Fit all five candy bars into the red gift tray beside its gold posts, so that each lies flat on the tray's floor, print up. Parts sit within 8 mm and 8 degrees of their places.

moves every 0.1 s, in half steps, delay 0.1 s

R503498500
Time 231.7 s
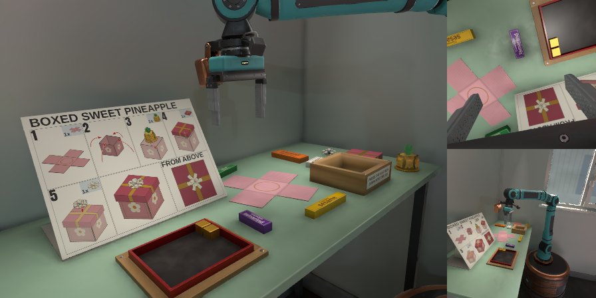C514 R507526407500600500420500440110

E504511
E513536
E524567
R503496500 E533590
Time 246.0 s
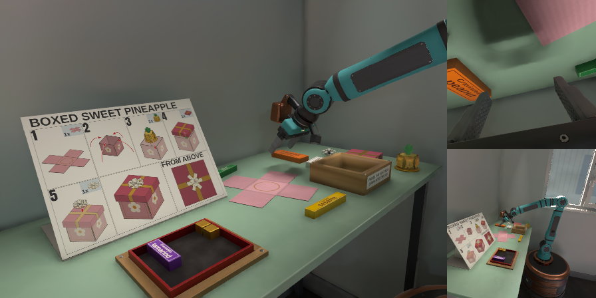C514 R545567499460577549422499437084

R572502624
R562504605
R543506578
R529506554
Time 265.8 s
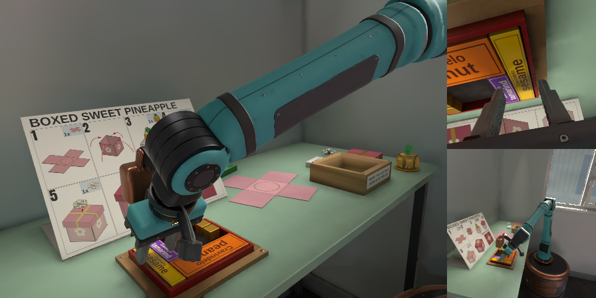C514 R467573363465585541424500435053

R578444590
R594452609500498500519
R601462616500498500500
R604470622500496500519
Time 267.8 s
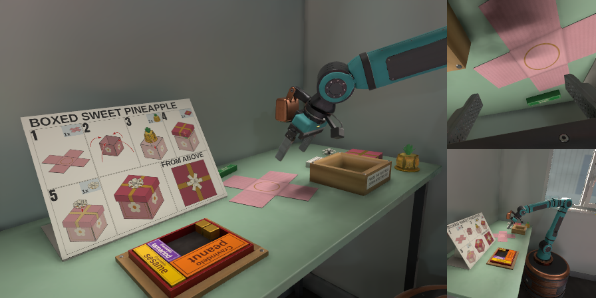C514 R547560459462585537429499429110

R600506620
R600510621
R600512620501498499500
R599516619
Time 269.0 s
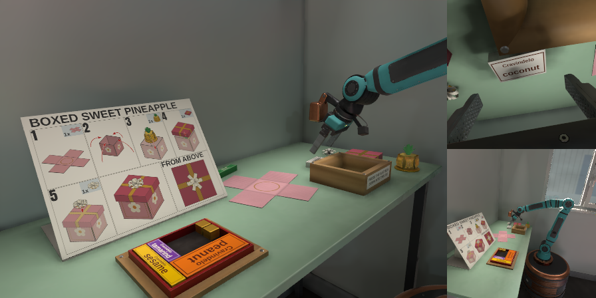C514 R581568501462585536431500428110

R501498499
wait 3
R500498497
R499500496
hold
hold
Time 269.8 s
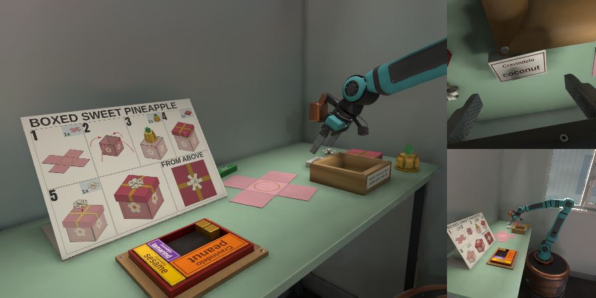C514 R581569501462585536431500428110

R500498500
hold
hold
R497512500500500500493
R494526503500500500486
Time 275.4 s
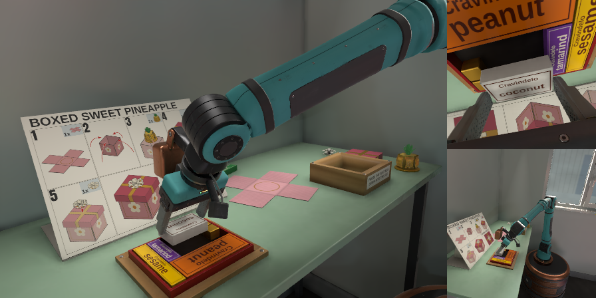C514 R476571383466585540424499435082

R503520500
R503516500
R503510500
hold
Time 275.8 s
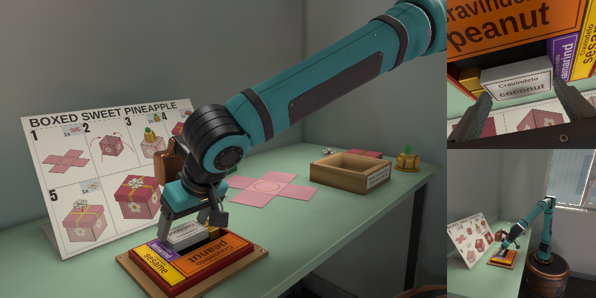C514 R476575383466585539424499435082

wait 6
R503496500
hold
hold
R503496500502500501508
hold
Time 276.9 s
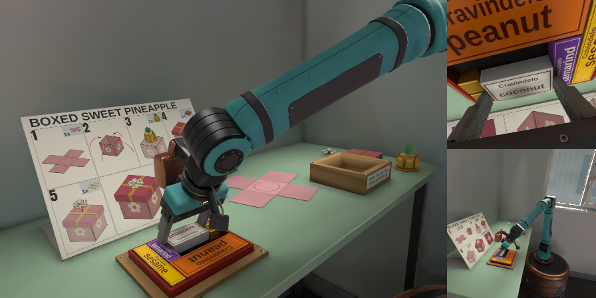C514 R476576383466585539424499435082

hold
hold
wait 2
R509484502
R518470507500496500497
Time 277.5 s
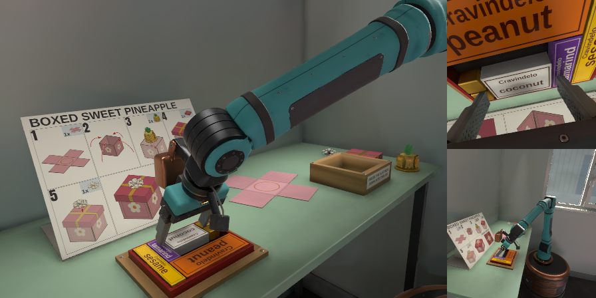C514 R476576383465585540424499435090

R547460525498484499500
R579462546498470499497
R602470572497456497500
R611476589499446499497
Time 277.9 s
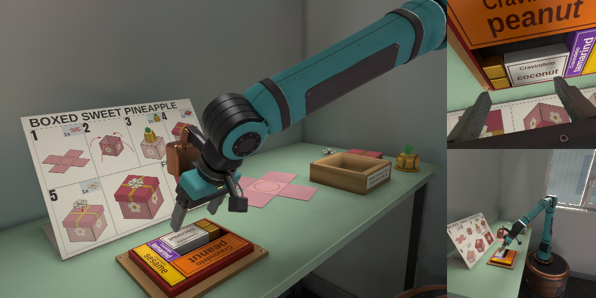C514 R481572386463585537429500430084

R605482602497440497500
R597486607499436498497
R582488607501438497500
R570490606501440497497
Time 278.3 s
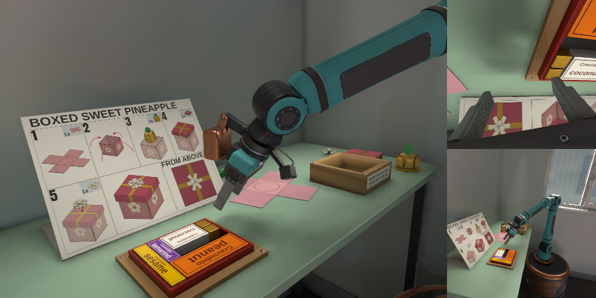C514 R500568404454587520459499409078

R559492604501444497500
R550492604501444498497
R544494605502444498500
R538494610502442498497
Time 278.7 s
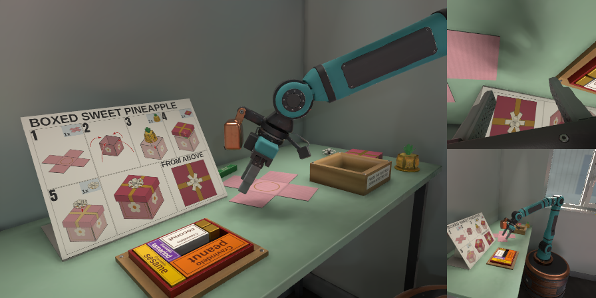C514 R510568422451587504490500400072

R531494618502440496500
R525494629502436496497
R515494638502432496500
R505496648500430498497
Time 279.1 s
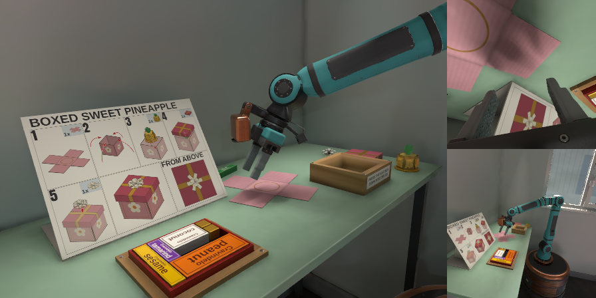C514 R514567442455588489524500403066

R491496652501430498500
R477498653503432497497
R461500649504436497500
R450504640504444498496
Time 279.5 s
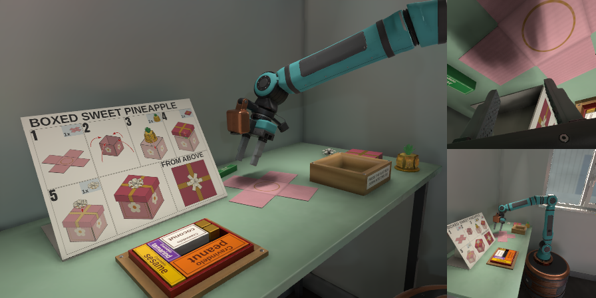C514 R513567466463589473560500420060

R441506620503454497500
R441506596501466499500
R448508564501478499500
R461506540
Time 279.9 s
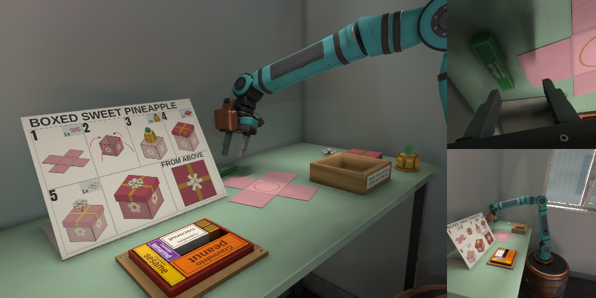C514 R503568486473590465578500438056

R478504520
hold
hold
hold
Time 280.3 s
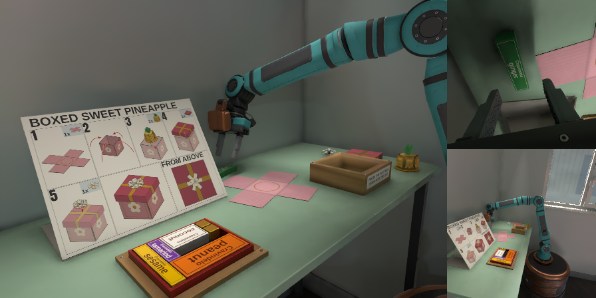C514 R499569490474590465580500440056

R502500499500500500493
R497512500
R494526499500500500492
R492538499
R492544496
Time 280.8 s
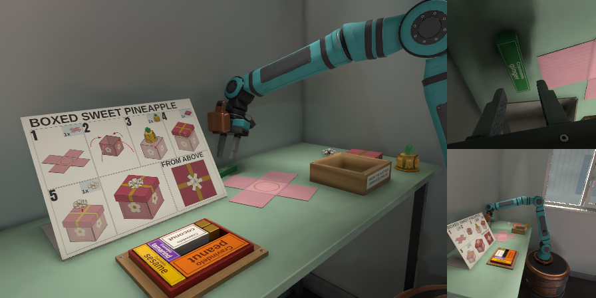C514 R498571490474590465580500440041

R494540495
R496530495
R499516496
R500506497501500502497
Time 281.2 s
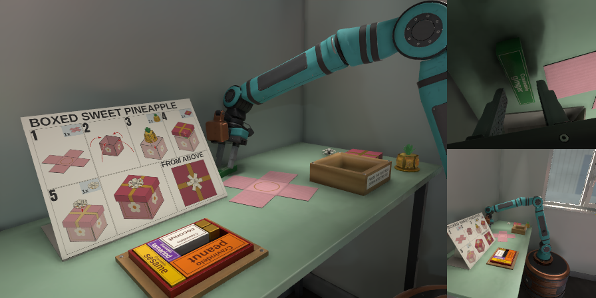C514 R497577489474590465580500440041

hold
R503498500500500500484
hold
hold
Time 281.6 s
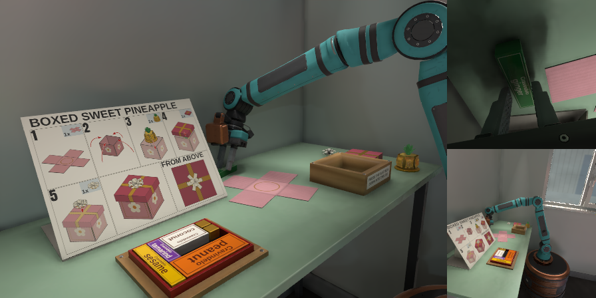C514 R497579489474590465580500440025

hold
R503480498
R506462495
R527444472
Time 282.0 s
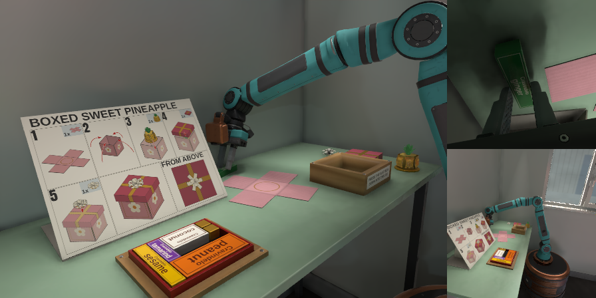C514 R497578489474590465580500440025

R551442444501502502500
R572452406501504502500
R580466380500506500500
R574480360500508500500
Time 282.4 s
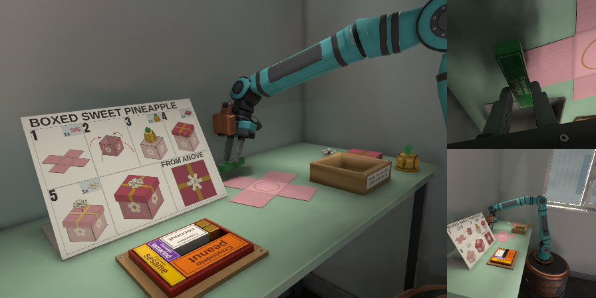C514 R504570479473590466579501439025

R562486352500510500500
R549490343500510500500
R536490340500508500500
R523492339500508500500
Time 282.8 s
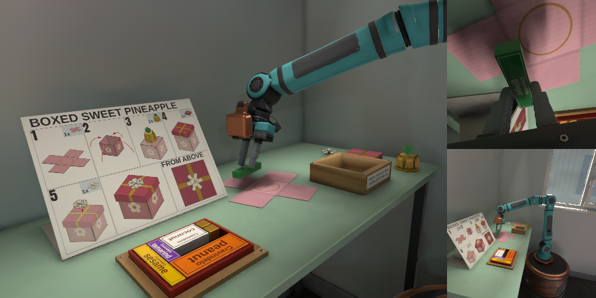C514 R514568454471590468576501435025

R509492338498508501500
R496494337499510501500
R483494336499510501500
R469496339499510501500
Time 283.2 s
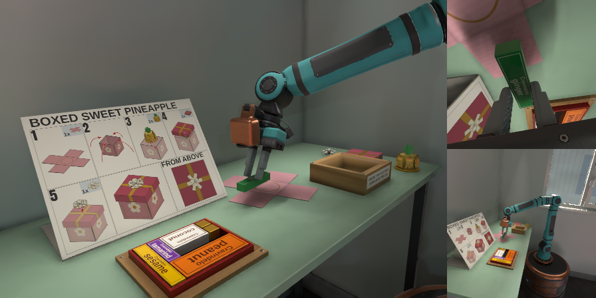C514 R515567431470590469573501431025

R455496342499508501500
R442496346499508501500
R431496350499508501500
R417498358499508501500
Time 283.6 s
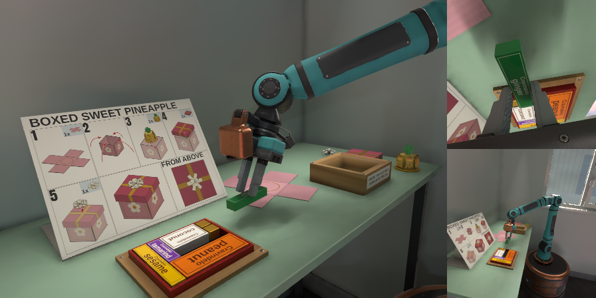C514 R508567402468590471568501427025

R409500369499508501500
R407504389
R414506410499504501500
R431506440
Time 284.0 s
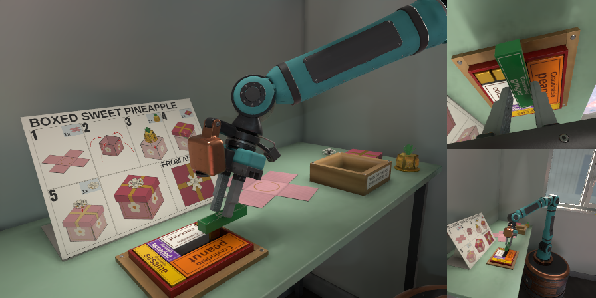C514 R493568382467590473565501424025

R450508463499502502500
R472506481
hold
hold
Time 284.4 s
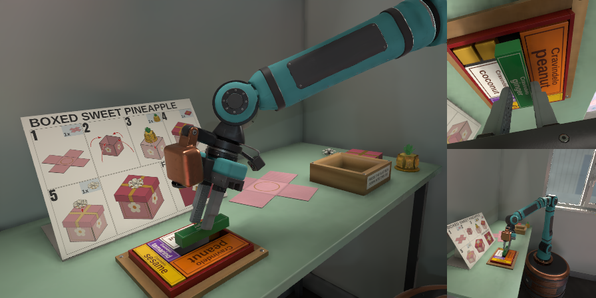C514 R485569375466590473565501424025

hold
hold
R503502500498500499500
R502508501
R502516501
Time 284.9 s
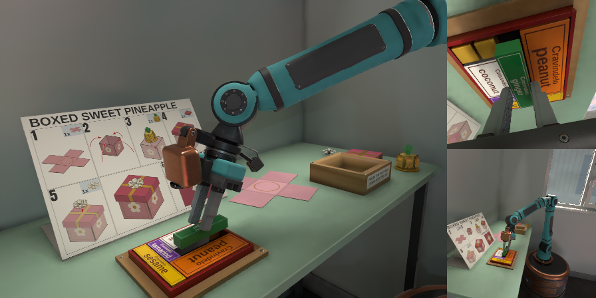C514 R485570375466590472565501424025

R502520501
R503522500
R503520500
R503518500
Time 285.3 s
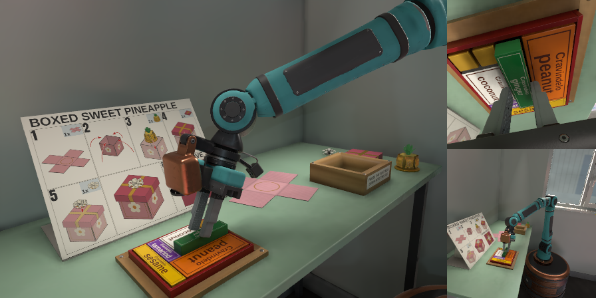C514 R485573375467590472565500424025

R503514500
hold
hold
hold
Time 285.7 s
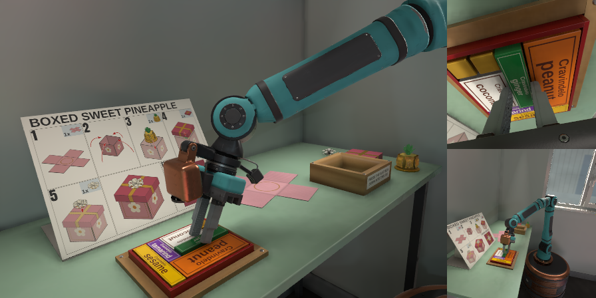C514 R485576375467590472565500424025

hold
R503498500499500502510
R503498500499500502509
hold
R501496498500500500500
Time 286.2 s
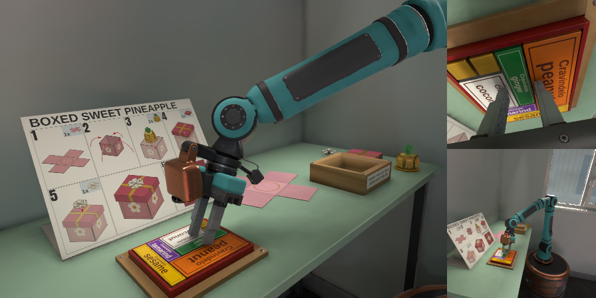C514 R485576375466590472565500424034

hold
hold
hold
R503480500
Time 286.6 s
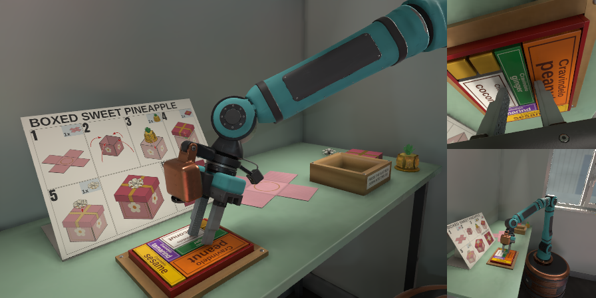C514 R485576375467590472565500424034

R504456501500500500540
R510420506500500500540
R520394514500500500540
R535392527500500500540
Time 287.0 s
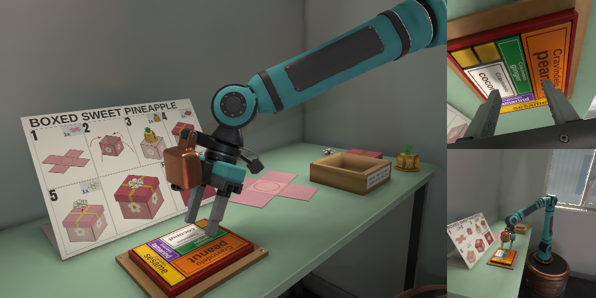C514 R485571375467590472565500424055

R547406537500500500536
R543428533
R529448522
R514468509
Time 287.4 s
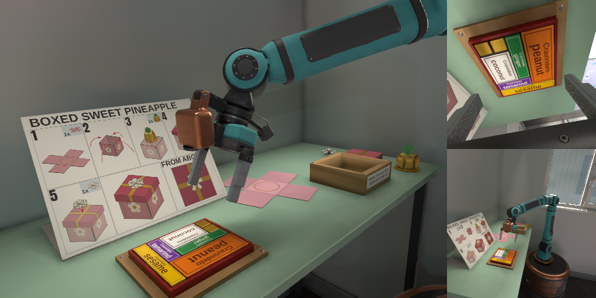C514 R492554381466590472564500424110

R506484502
hold
hold
hold
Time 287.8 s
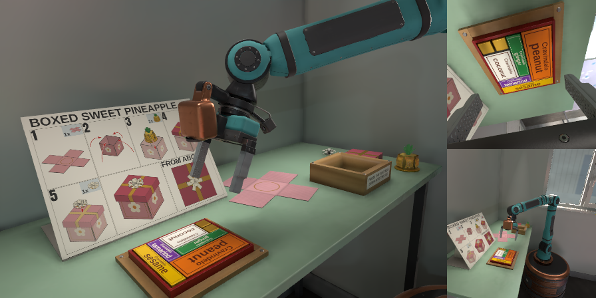C514 R492551382467590472564500424110

hold
hold
hold
hold
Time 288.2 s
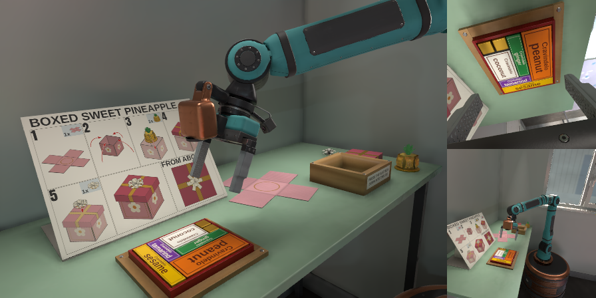C514 R492551382467590472564500424110

hold
hold
hold
hold
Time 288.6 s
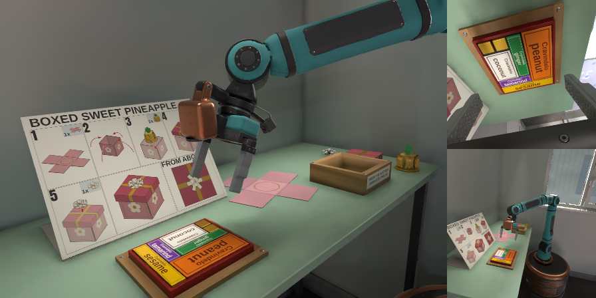C514 R492551382467590472564500424110

done
